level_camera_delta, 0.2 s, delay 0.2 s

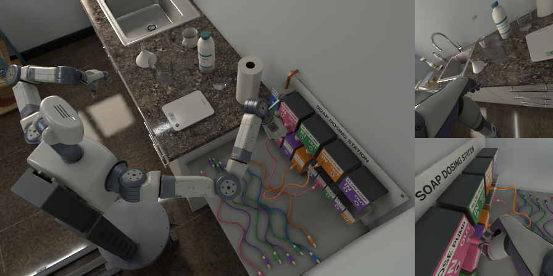R 284 1148 700, 40 78 48, 46 29 -84, 0, tips 13 39 123, 16 56 127, 7 44 67, -10 40 59, -21 40 53. L -528 1102 901, 0 100 0, -47 0 -88, 96, tips 15 12 123, 21 -106 124, 4 -106 125, -13 -107 122, -28 -104 102. Base. Camera 1375, -4 87 50, 100 4 0

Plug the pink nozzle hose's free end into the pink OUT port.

R509500511501499499500t504515494i504477491m500501496r499502497l500501498 L503501503500500500500 B500500500
